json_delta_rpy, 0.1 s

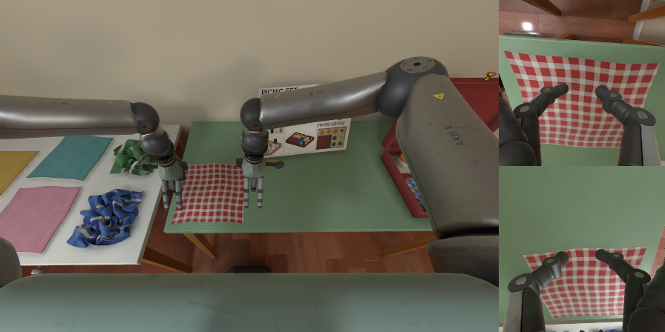R 474 -14 86, 1 0 -100, -100 2 -1, 35, tips 0 -27 145, 23 103 129, 0 26 147, -23 102 129. L 471 263 70, -1 1 -100, 100 0 -1, 35, tips 0 27 145, 23 -102 129, 0 -25 147, -23 -102 129. Base. Head 0 54. Camera 128 2 668, 58 0 -81, 0 -100 0

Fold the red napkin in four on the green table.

{"right": {"position": {"x": 0.2, "y": 13.7, "z": -3.8}, "grip": 0.27}, "left": {"position": {"x": 0.4, "y": -0.5, "z": -0.7}}}
